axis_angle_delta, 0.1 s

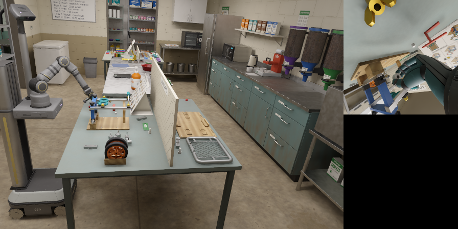R 477 13 86, 1 -100 -1, 91 1 -42, 12, tips 12 24 104, 17 50 105, 4 49 105. Base. Camera 714 -1930 831, 18 91 -38, 98 -16 8

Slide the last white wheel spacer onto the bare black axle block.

position: -0.1 -0.2 -1.1; rotation: -0.94 0.31 -0.17 0.3; gripper: 0.0; thumb: 0.0 0.8 -0.2; index: 0.0 -0.5 -0.2; middle: 0.0 -0.4 -0.2
base: 0.0 0.0 0.0
